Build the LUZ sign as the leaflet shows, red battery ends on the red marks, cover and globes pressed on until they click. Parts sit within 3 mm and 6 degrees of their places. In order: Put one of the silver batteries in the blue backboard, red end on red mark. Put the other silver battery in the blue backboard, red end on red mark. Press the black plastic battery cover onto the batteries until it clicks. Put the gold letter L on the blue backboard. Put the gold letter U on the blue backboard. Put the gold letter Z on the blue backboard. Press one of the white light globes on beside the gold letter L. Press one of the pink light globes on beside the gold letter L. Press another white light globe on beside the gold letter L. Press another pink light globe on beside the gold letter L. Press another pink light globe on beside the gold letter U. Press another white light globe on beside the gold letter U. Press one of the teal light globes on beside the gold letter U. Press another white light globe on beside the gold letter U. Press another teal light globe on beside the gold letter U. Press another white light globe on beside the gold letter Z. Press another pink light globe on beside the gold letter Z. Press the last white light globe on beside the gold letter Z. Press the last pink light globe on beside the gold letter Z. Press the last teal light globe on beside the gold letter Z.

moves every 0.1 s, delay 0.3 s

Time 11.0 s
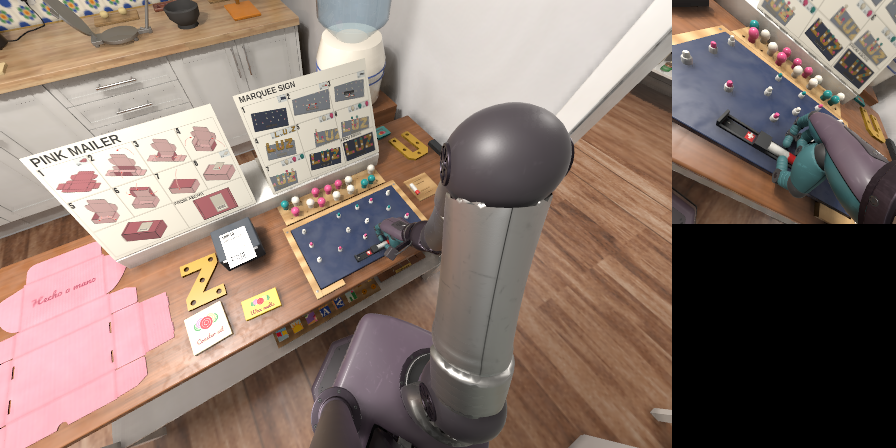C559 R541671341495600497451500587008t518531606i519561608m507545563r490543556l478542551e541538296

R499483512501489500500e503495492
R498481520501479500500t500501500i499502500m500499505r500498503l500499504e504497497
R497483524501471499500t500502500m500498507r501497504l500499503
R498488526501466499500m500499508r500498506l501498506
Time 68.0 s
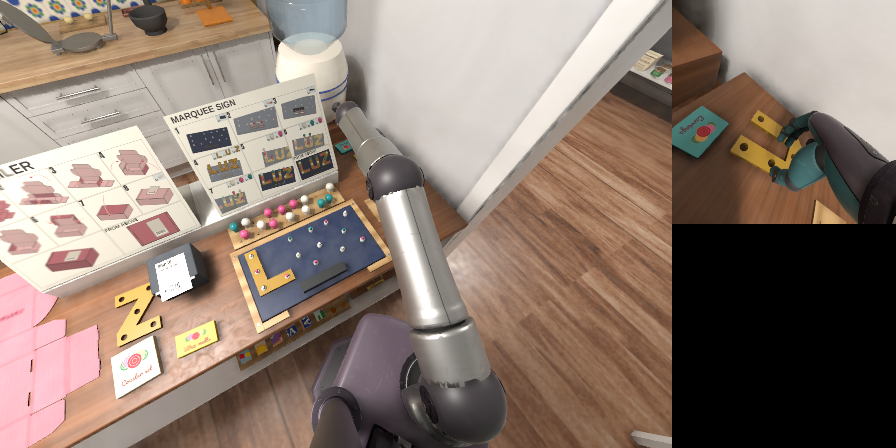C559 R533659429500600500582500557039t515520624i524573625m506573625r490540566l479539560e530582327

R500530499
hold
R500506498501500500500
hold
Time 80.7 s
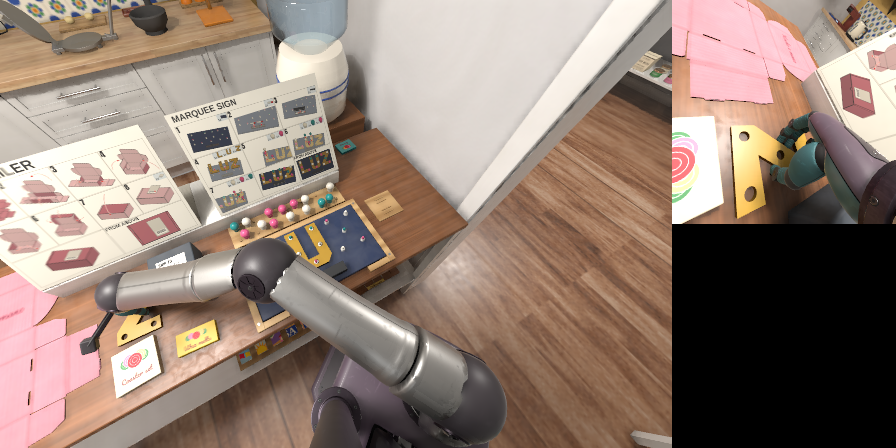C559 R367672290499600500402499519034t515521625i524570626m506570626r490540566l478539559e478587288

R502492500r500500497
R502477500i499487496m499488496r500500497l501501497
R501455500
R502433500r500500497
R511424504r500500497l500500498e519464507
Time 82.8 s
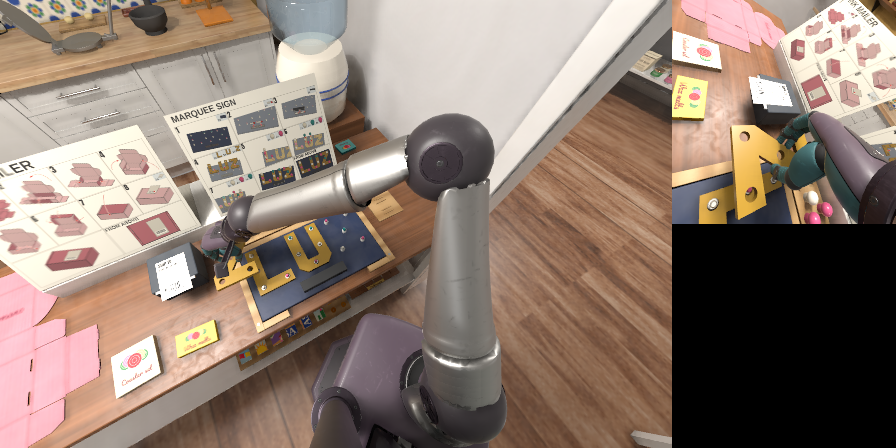C559 R437647320500600500402500517030t515523624i524568625m506569625r490542556l478542551e538548308

R580510533
R580510534
R581510533
R580510533
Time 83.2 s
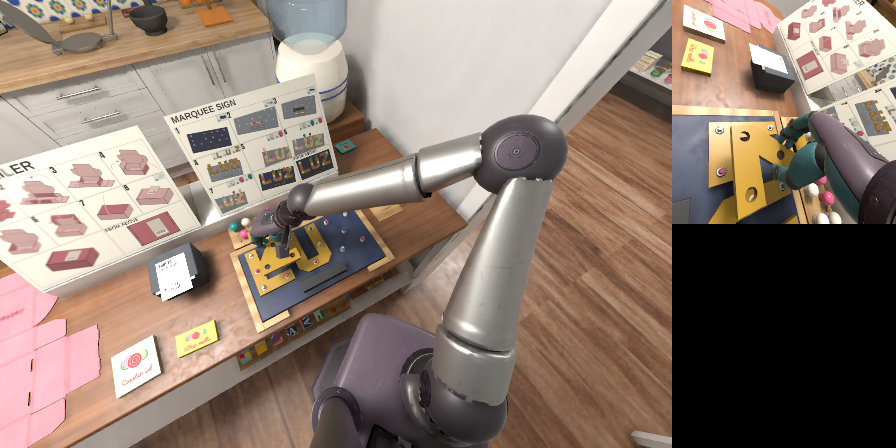C559 R462651332500600500401500517030t515523624i524568625m506569625r490542556l478542551e563553312

R580511532e569540484
R571515529
R556520523
R537520514500499499500
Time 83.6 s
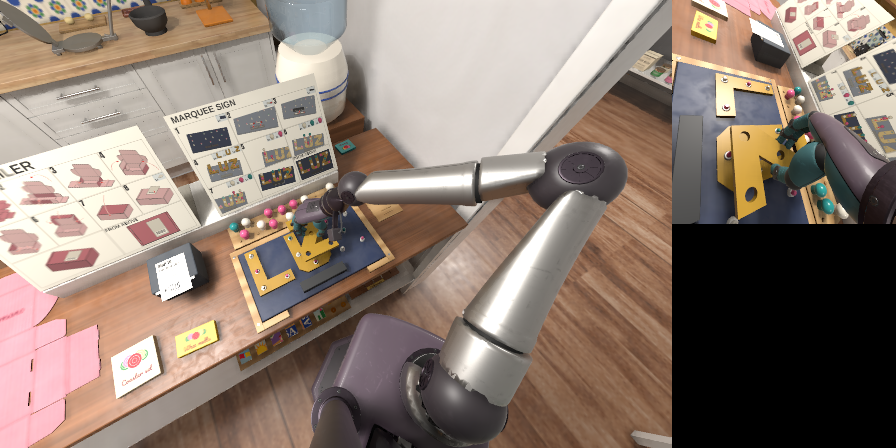C559 R488655343499600500401499517030t515523624i524568625m506569625r490542556l478542551e588563311

R519513507
hold
hold
hold
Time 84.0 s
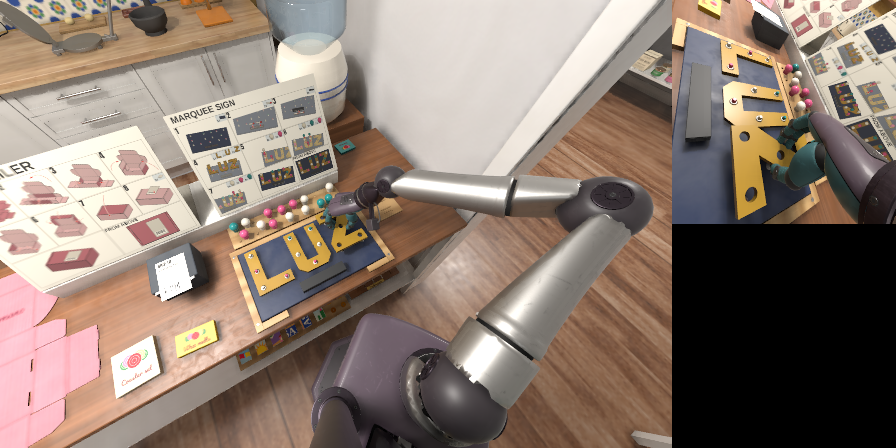C559 R508660351499600500401499516030t515523624i524568625m506569625r490542556l478542551e604574306

hold
hold
hold
R499499498
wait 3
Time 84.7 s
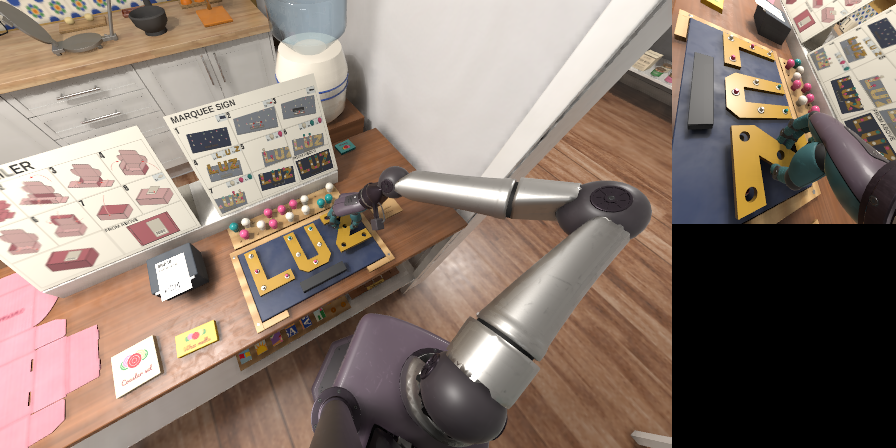C559 R510662352500600500401500516030t515523624i524568625m506569625r490542556l478542551e605575306

hold
R500502498501501501500
R500506497502501501500
R500508497503501501500
R500508498
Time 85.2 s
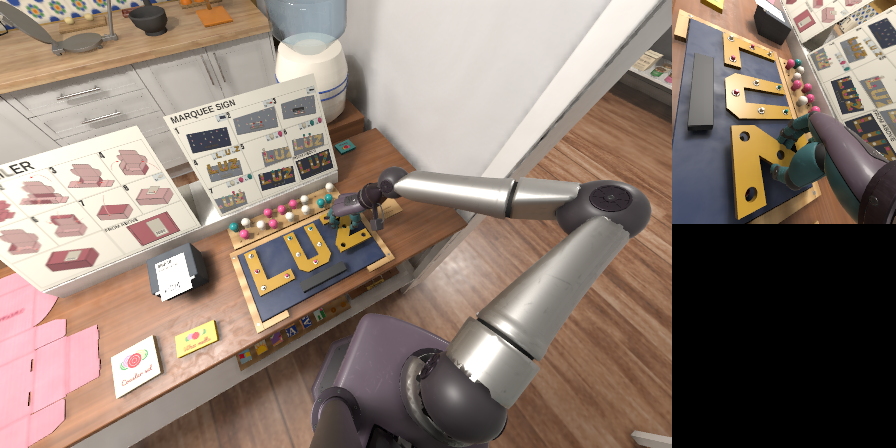C559 R509662352500600500401500516030t515523624i524568625m506569625r490542556l478542551e605575307

R501506499
R502504500
R501502500
R499501500
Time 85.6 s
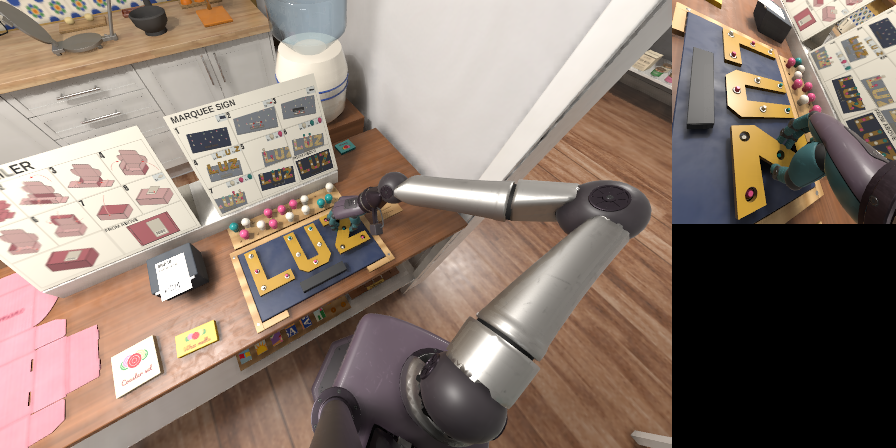C559 R509665352499600502401499517030t515523624i524568625m506569625r490542556l478542551e605575307

R499501499
R499501498
R501500497
R502500497
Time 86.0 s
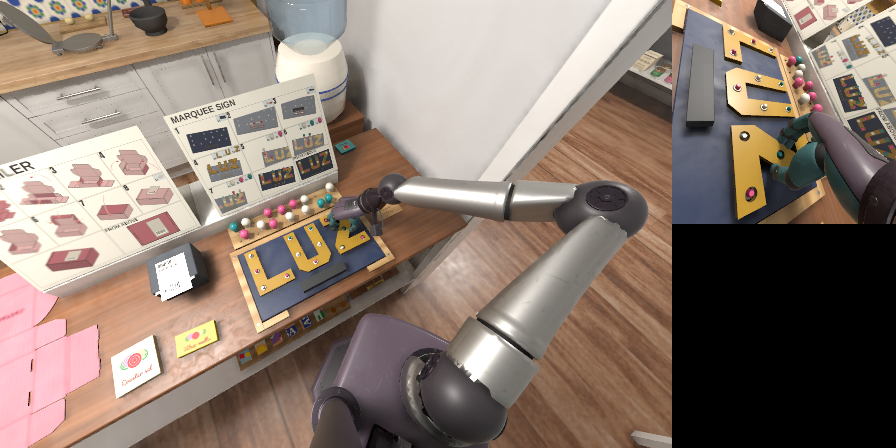C559 R509666352499600503401499517030t515523624i524568625m506569625r490542556l478542551e605576307

R502501498
R501502499
R501503499
R500504499
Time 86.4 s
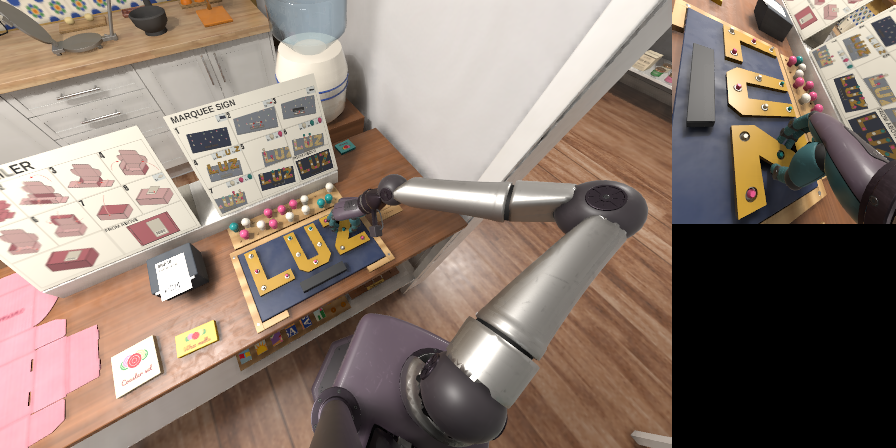C559 R509666352499600503401499517030t515523624i524569625m506569625r490542556l478542551e605576307

R500504499
R500503499
hold
hold
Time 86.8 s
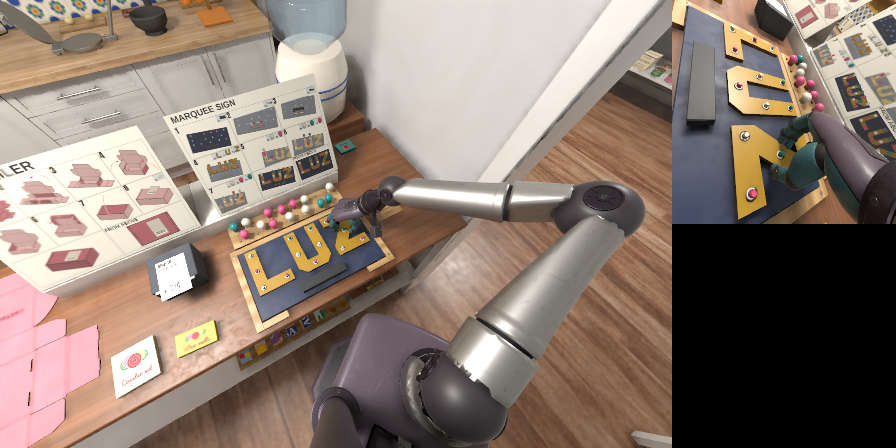C559 R509667352499600503401499517030t515523624i524569625m506569625r490542556l478542551e605577307

Rt501513497i499493498m500494498
Rt499500500i500499500m500499500
Rt500499500i500501500m500501500
hold
R501500499
hold
R500493499
R498480500500499501500
R490469506500495503500
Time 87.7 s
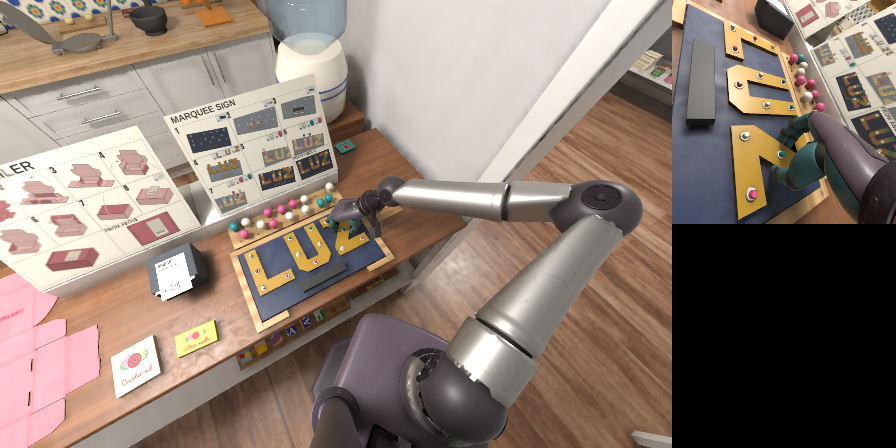C559 R509668352499600503401499517034t515522624i524570625m506571625r490542556l478542551e604577308

R477465515500490505500r500500501l500500501
R464471523499485508500t500501500r500500503l500499503
R455482529499481509500r500499504l501497504e478548537
R451492531499480510500t500501500i499500500r500498507l500499504e469555541
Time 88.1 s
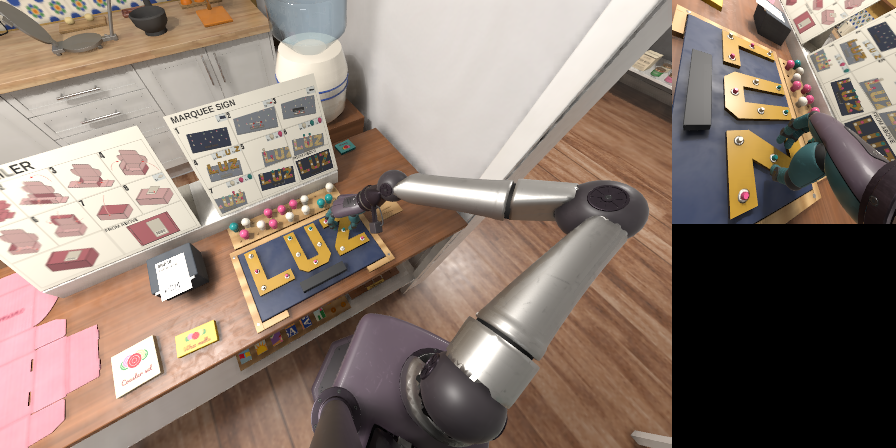C559 R508662353498600503401498514033t515522624i524570625m506570625r490542556l478542551e605576307

R449499532499480510500r500499505l500499502
R452501531498481509500r500500504l500500502
R457502527498484508500r500500502
R468501520499489505500r500500502l501500502
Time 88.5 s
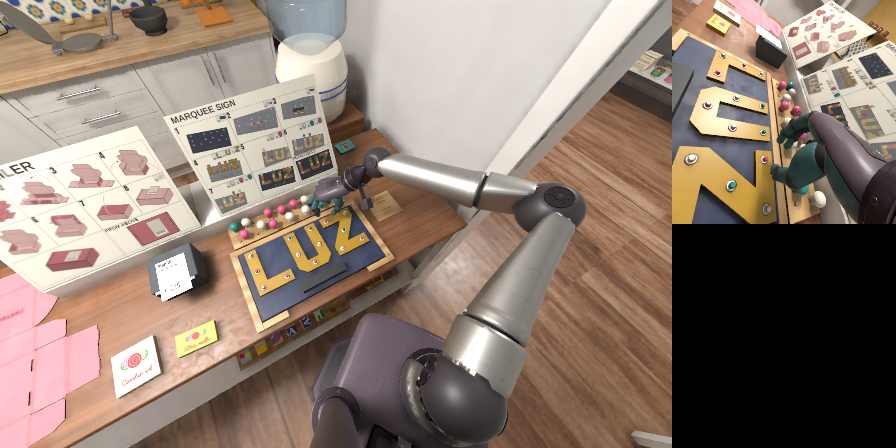C559 R493656362488599500401488494032t515523624i524570625m506570625r490540562l478540555e599589317

R481500510500494503500
Rr500500501l501500502
R499499500l500500502
hold
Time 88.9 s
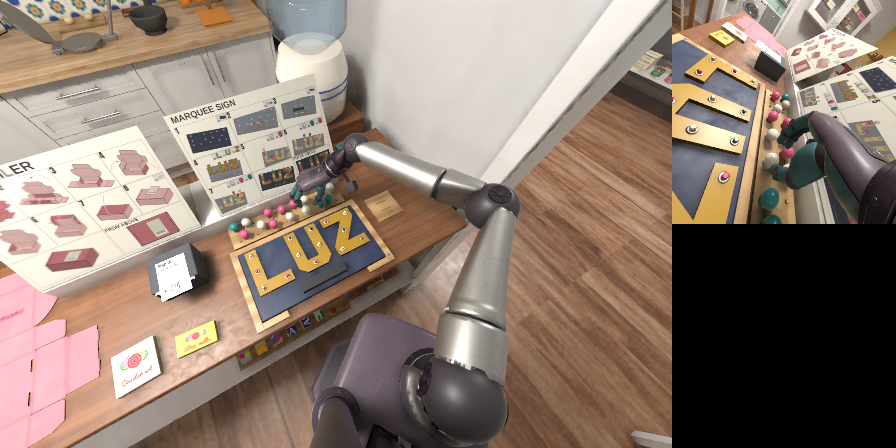C559 R479657371480598495405480478032t515523624i523570625m506570625r490540565l478539557e584602327

hold
R500510499
R500520499
R500527499
R500525499
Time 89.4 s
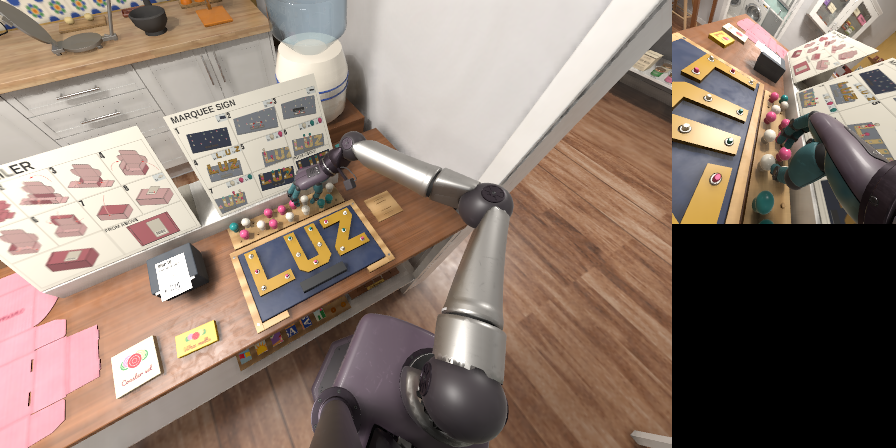C559 R478657372480598495405479476032t515523624i523570625m506570625r490540566l478539559e582603328

R500517499
hold
hold
hold
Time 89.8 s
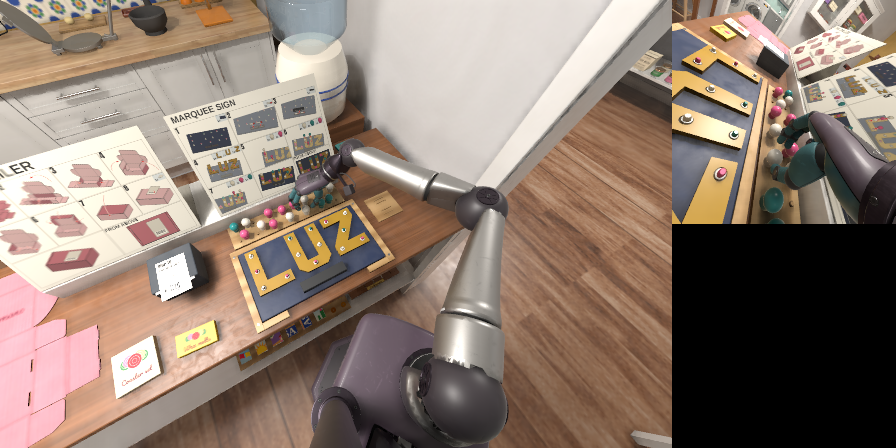C559 R478664372480598495405479476032t515523624i523570625m506570625r490540566l478539559e581606329

hold
Rt500504500i500495500m500495500
hold
Rt500504500i500495500m500495500
Rt500504500i500495500m500495500
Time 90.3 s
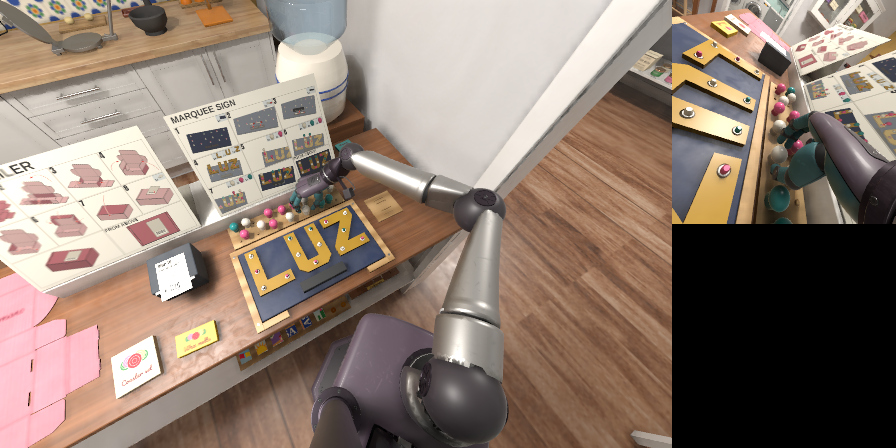C559 R478666372480598495405479476032t515523624i523570625m506570625r490540566l478539559e581608329

Ri500495500m500495500
Rt500499500i501500500m500495500
Rt501509498i499496498m500497498r500500499
Rt502520494i499491497m500493496r500500497l501500498
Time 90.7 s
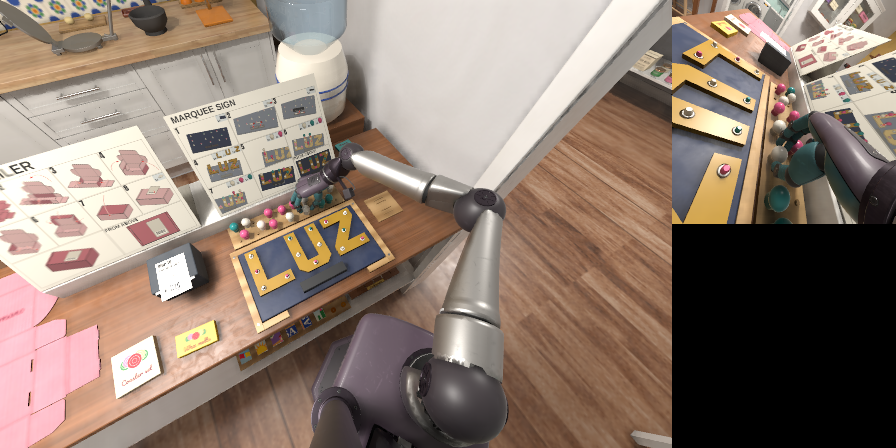C559 R478666372480598495405479476022t515527624i524564626m506564625r490540566l478539559e581608329

Rt502521494
Rt501518495r500500497l501501497
R501496498i498490497m499491497r500500497
R501490498t501517495i498489497l501500498e502500499
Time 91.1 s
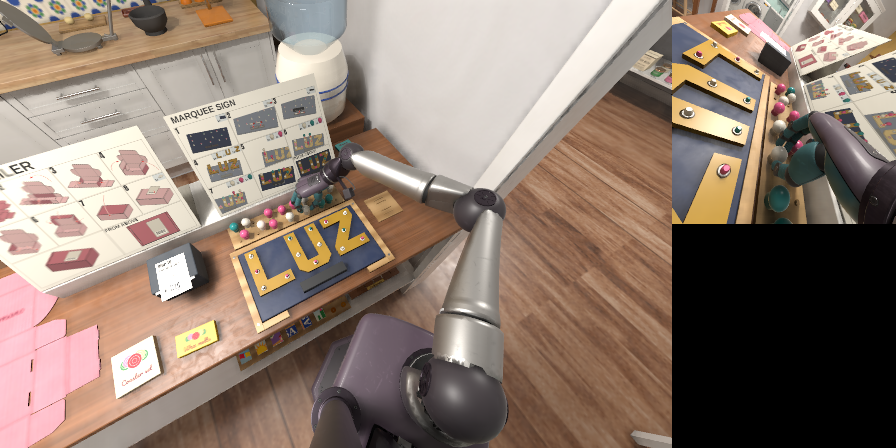C559 R478666372480598495405479476019t515529624i524563625m506562625r490540564l479540558e581607329

R499481495t502518494r500500497l500500498
R497470489500498500500
R491468475500495501500t502520494m500491496r500501497l500500498
R484473457499491501500i498489496r500501497l500501498
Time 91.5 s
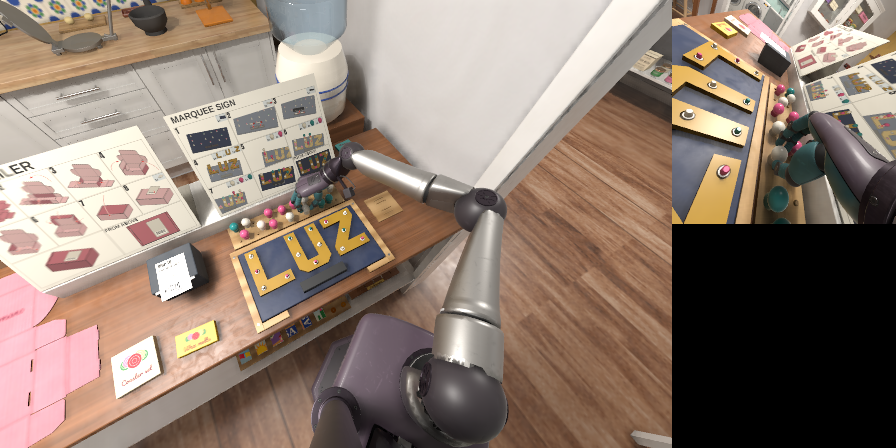C559 R478665372480598495405479476019t515529624i524563625m506562625r490540561l479540555e581607329

R479484442499487501500i498488496m500490495l500501498
R476492433499485502500t502521493r500501498l500501498e497497501
R475496430499483502500r500501499e495501502
R474498429499483502500t502522493e490503504
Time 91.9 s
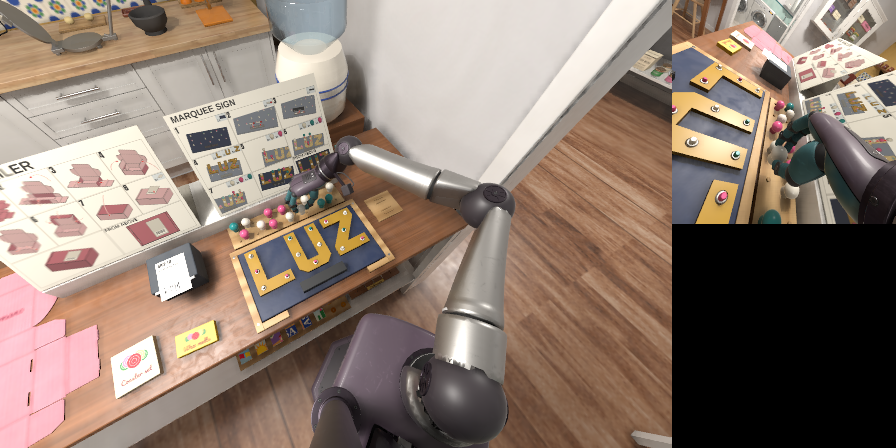C559 R475656363479598494407478471018t515529624i524563625m506562625r490541558l478541553e582602328

R474499429499483502500t502524491i498487495m500489495r500502499e484504506
R474499430499483502500e480503507
R475499430499483502500t502525491e478502507
R475500430499484502500t503525491m499488495e476503507
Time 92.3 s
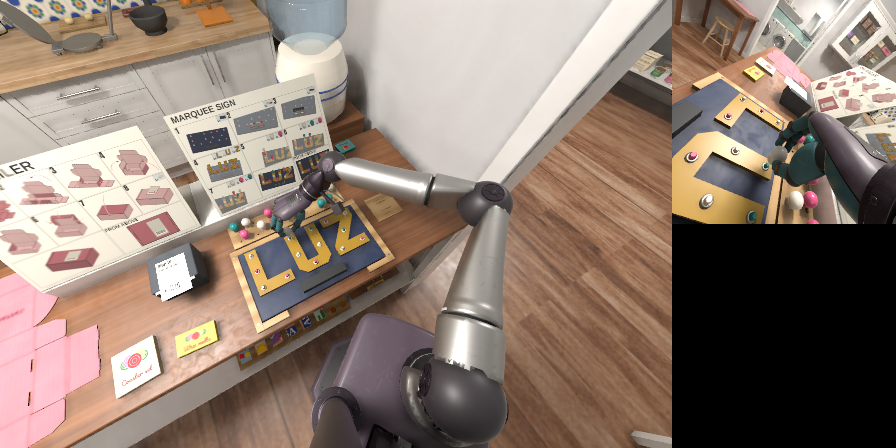C559 R467654341479597489414477454018t515529624i524563625m506562625r490542556l478541551e581601329

R477504434499486501500e475504507
R480508444499489501500
R486509460499492501500
R493507477
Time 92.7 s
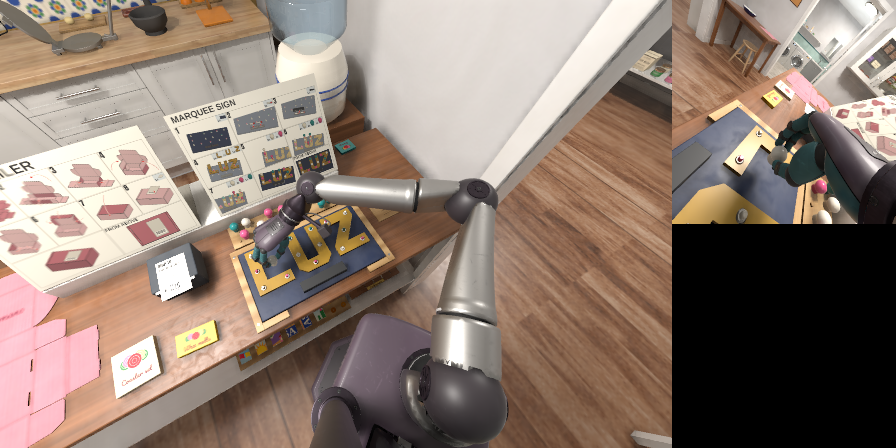C559 R458654318480597484425474439018t515529624i525562625m506562625r490543556l478541551e574601331

hold
hold
R500500498
hold
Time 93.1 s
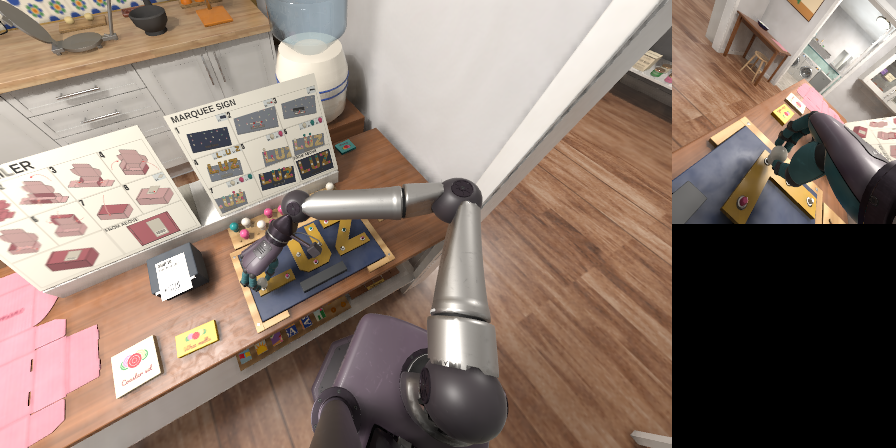C559 R454657306481596482430473433018t515529624i525563625m506562625r490543556l478541551e568603332

hold
R499503499
R498506500
R496508499
R496508499
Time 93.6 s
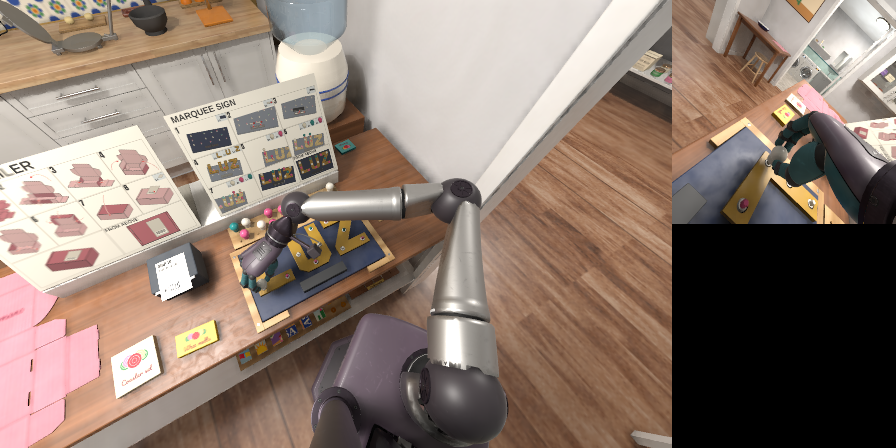C559 R454657305481596481431473433018t515529624i525563625m506562625r490543556l478541551e568604333

R498508498
R500509499
R501513499
R501515499
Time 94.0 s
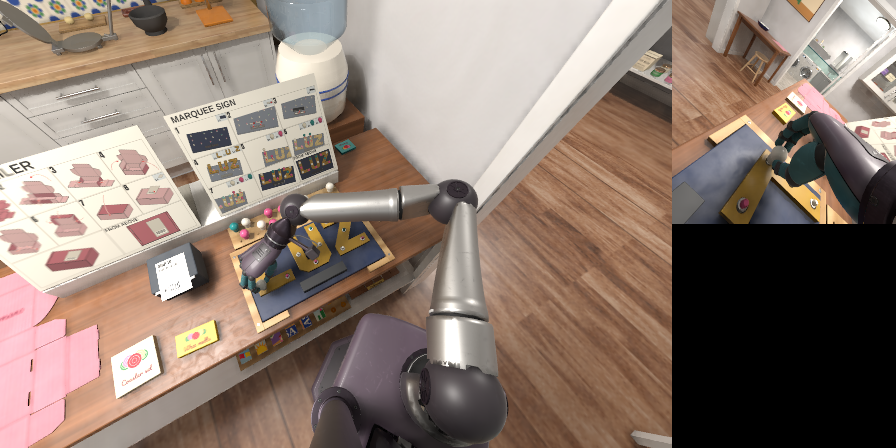C559 R452660306481596481431473433018t515529624i525563625m506562625r490543556l478541551e566605333

R501515499
R500513499
R500507499
R500502499
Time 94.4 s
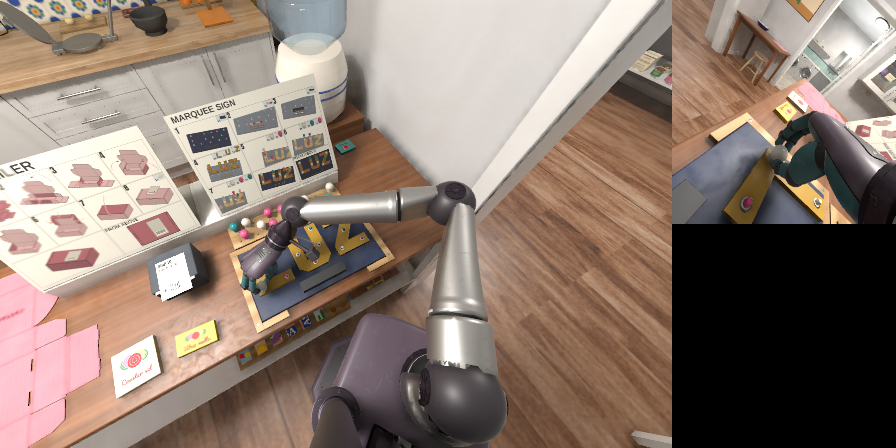C559 R452662306480596481431472434018t515530623i525563625m506563625r490543556l478541551e566606333

R500499499
R500498498
hold
hold
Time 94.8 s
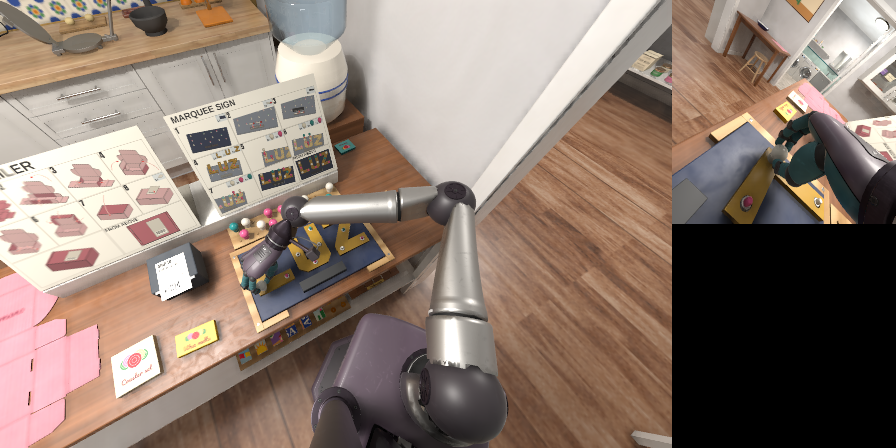C559 R452662306480596481431472434018t516531623i525564625m506563625r490543556l478541551e566606333

hold
R500498499
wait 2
Rt502519494i498490497m500491496
R500499499t500507498i499497499m500497499
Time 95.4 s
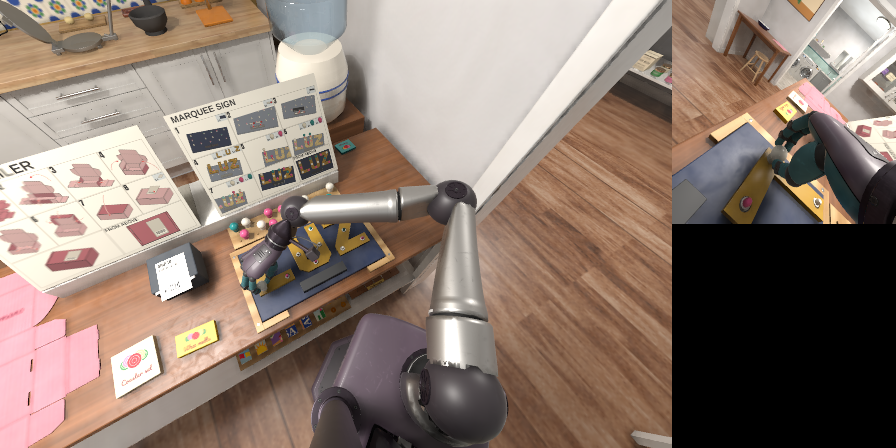C559 R452662306481596481431473433018t515530624i525563625m506562625r490543556l478541551e566605333

Rt500499500i500501500m500501500
Rt500497500i500503500m500503500
Rt500496500i500505500m500505500
R500498500t500495500i499506500m500507500r500498504l500500503
R496490507500502499500i499504500l500499503
R491482518501505499500t500498500m500503500r500498507l501498506
R483481535501512499500r500500504l500499503e490489501
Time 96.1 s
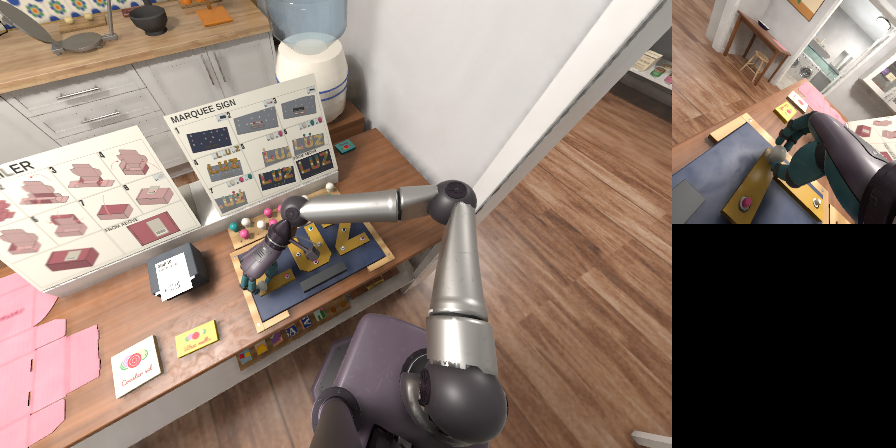C559 R452661306480596481431473433024t516526624i525566625m506565625r490543556l478541551e566605333

R476486549502517499500r500500504l500500503e487489501
R471493557502522498500l500500502e484489501
R469497560502524498500r500500502
R469498561502525498500r500500502
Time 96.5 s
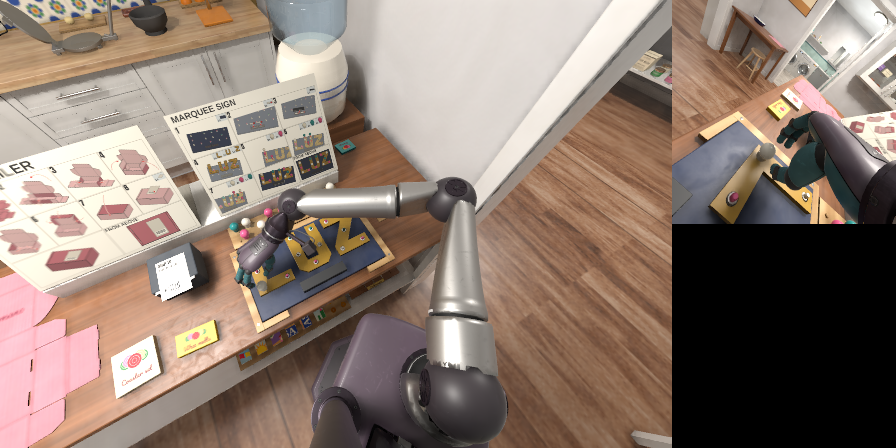C559 R450657311481597483427474437032t515523624i524570625m506570625r490541562l478540556e565603333

R470499560502524498500l501500501
R473500555501521498500r500499501
R477501546501516498500
R485501530501510499500l500499501
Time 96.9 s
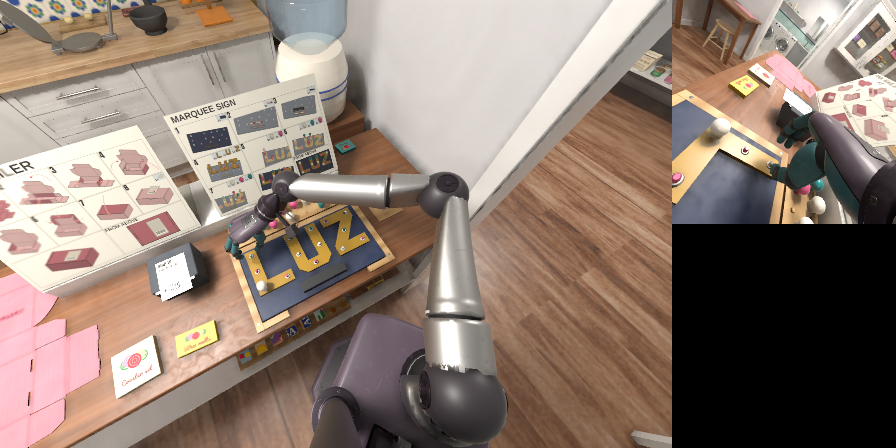C559 R440656330479597489413477457033t515523624i524570625m506570625r490541565l478540558e559599333

R492500515
hold
hold
hold
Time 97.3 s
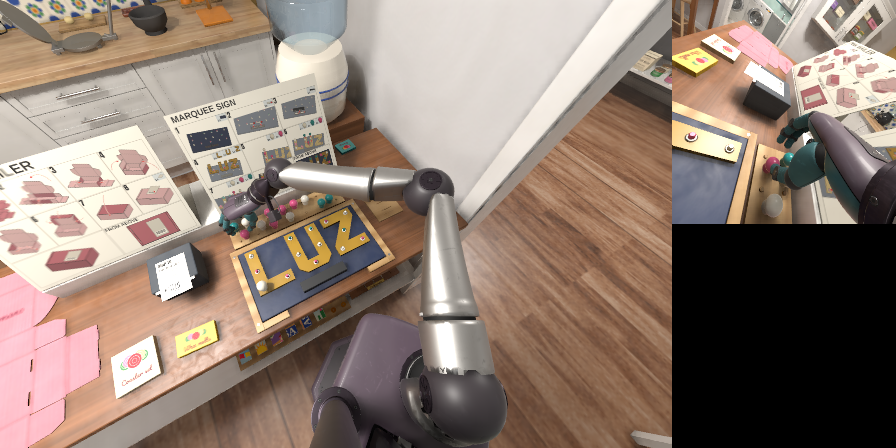C559 R432656347480598494406479475033t515523624i524570625m506570625r490540566l479539559e551597333

hold
R501511499
R501521499
R501528499
R500525499
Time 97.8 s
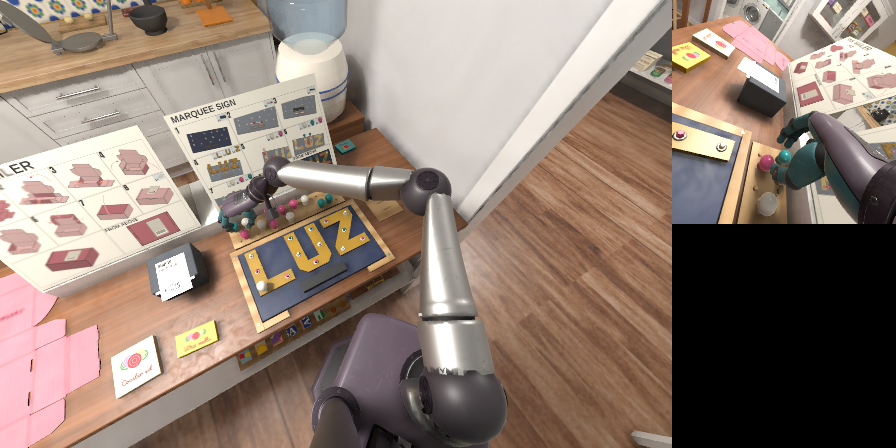C559 R431656348480598495405479476033t515523624i524570625m506570625r490540566l479539560e550597333

R501516499
R501509499
R501502499
hold
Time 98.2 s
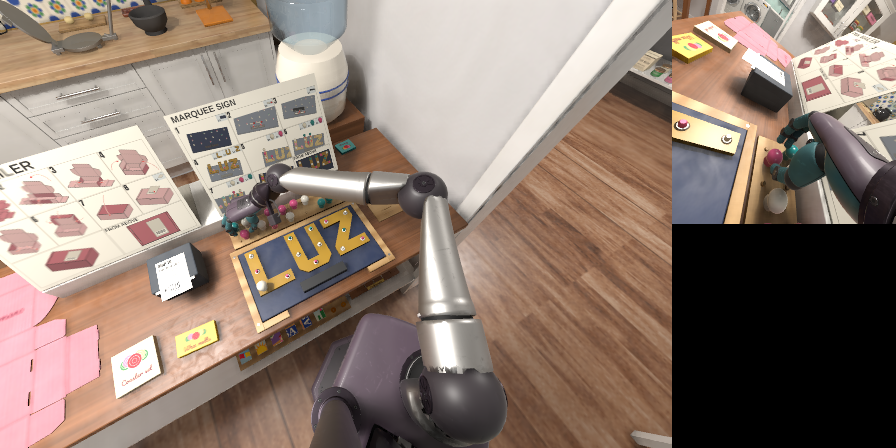C559 R431664348480598495405479476033t515523624i524570625m506570625r490540566l479539560e549601334

hold
Rt500504500i500496500m500495500
hold
Ri500496500m500495500
Rt499503500i500496500m500495500
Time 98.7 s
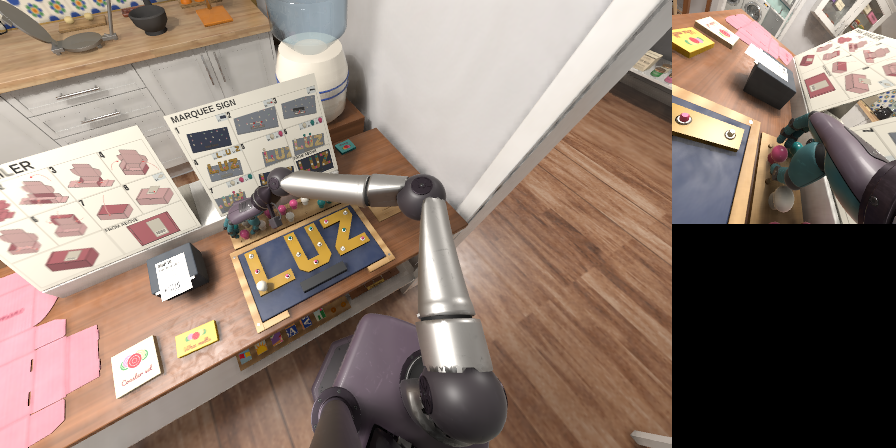C559 R431666348480598495405479476033t515523624i524570625m506570625r490540566l479539560e549602334

Rt499503500i500496500m500495500
Ri500496500m500495500
Rt500503500i499499500m500498499
Rt501514496i499495498m499494496r500500498l500501498
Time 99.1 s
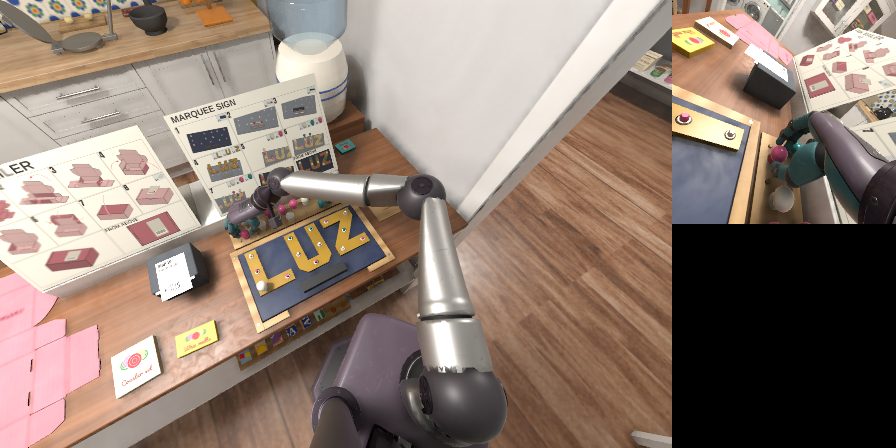C559 R431666348480598495405479476024t515527624i524566625m506565625r490540566l479539560e549602334

Rt503524492i498490496m499489494r500500497l501500497
Rt503526491i498488496m499488495
R500498499i498487496m500487495r500500497l501501497
R500493499r500500497l501500497e500501500
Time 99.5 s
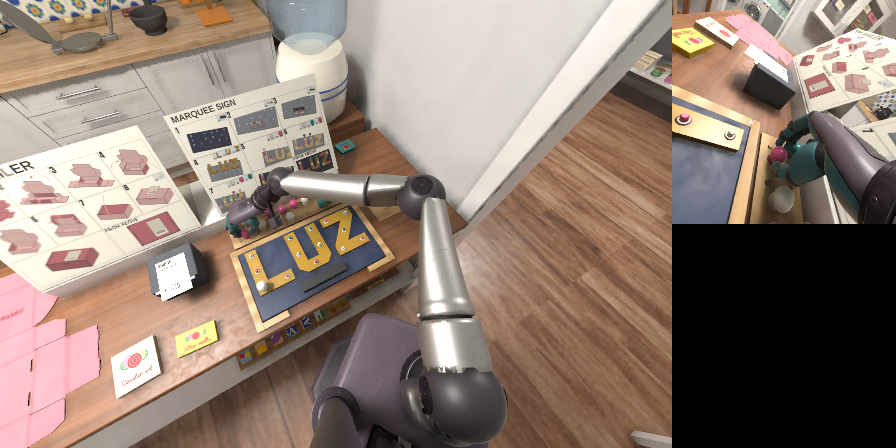C559 R431666348480598495405479476021t515528624i524564625m506563625r490540565l479539559e549602334

R501487498
R506479494r500500497l500500498
R513475488
R525477476500500501500r499501497l500501498
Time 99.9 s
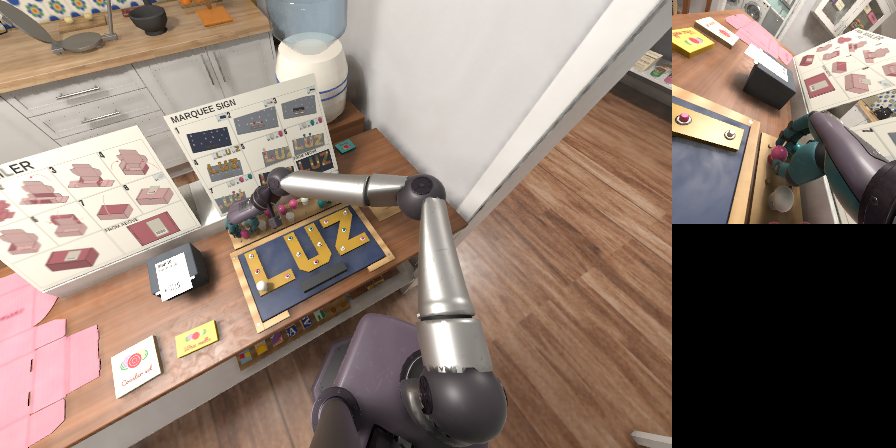C559 R431666348480598495405479476018t515529624i524563625m506562625r491540561l479540555e549602334

R536483466500500502500
R544490459
R548494456499500502500t502524491r500501499l500501499
R548497455499500502500e551487487
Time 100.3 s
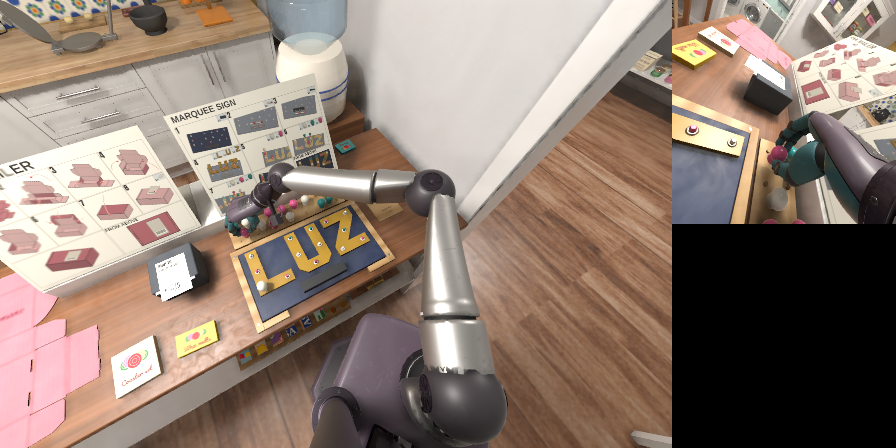C559 R435659345480598495405479476018t515529624i524563625m507562625r491540559l479540553e554597333

R549498455499500502500
R548498455499500502500r500501499l500501499
R547499456499500502500
R541503461
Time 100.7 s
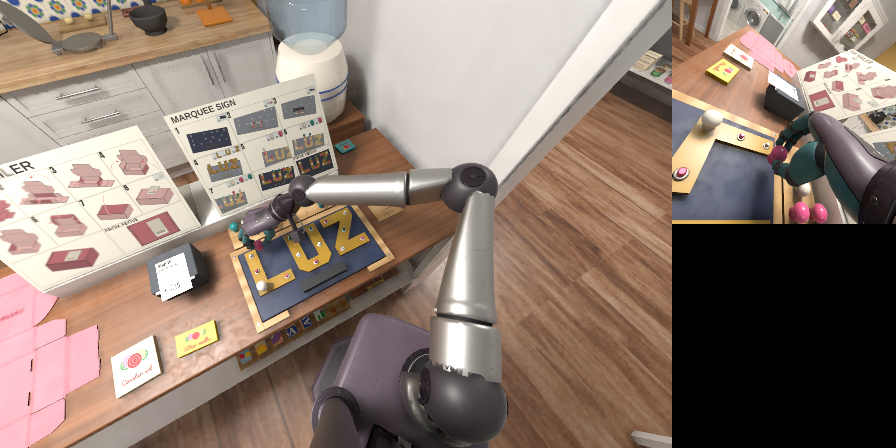C559 R449656332477597495406477476018t515530624i524563625m507562625r490541557l479541552e570590330

R533505469
R521505480499499501500
hold
hold
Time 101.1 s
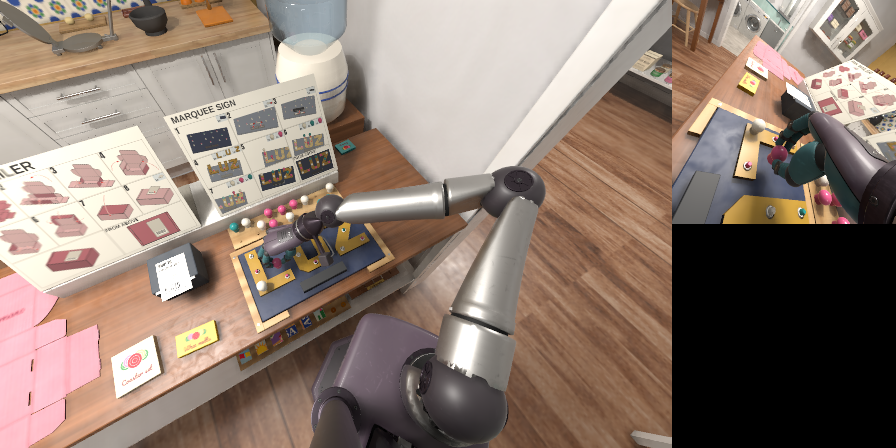C559 R464656318475597494406474477018t515530624i524563625m507562625r490542556l478542551e585586324

hold
hold
R500502499
R499505499
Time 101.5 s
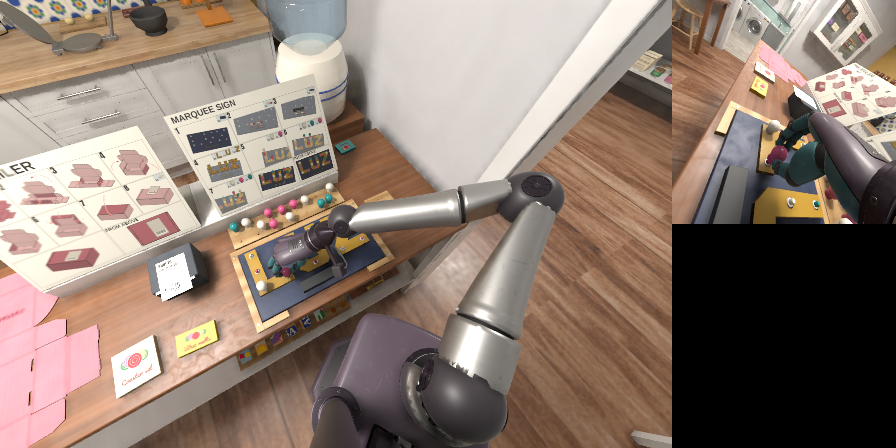C559 R469658314474596494407473476018t515530624i524563625m507562625r490542556l478542551e591586321

R498507499
R496508500
R498508500
R500509499
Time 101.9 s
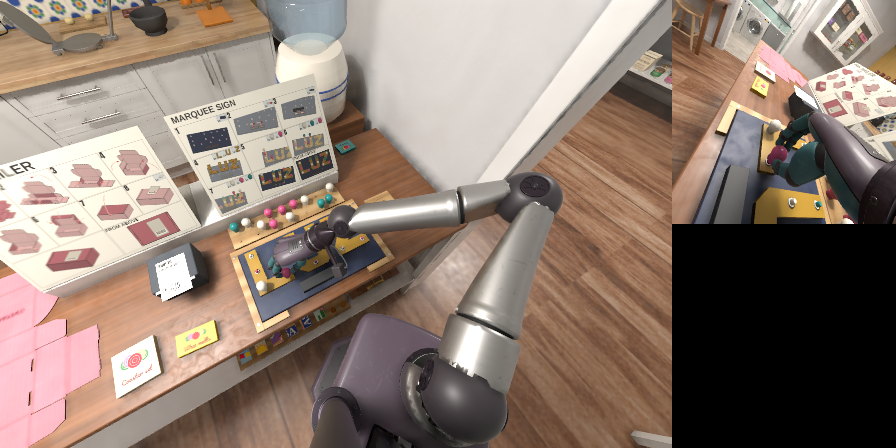C559 R469659314474596493407473476018t515530624i524563625m507562625r490542556l478542551e590587322

R501512498
R501515498
R501514498
hold
